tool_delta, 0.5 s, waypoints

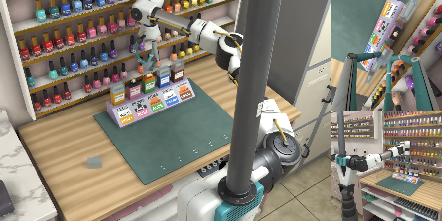R -36 999 1337, -2 100 3, -54 -4 84, 18, tips 0 -22 198, 3 11 194, -4 11 194. Base. Camera 1192, 2 68 73, 100 -4 0

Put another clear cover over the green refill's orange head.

R500498511501499500512t500533488i474476483m526475483 B500500500
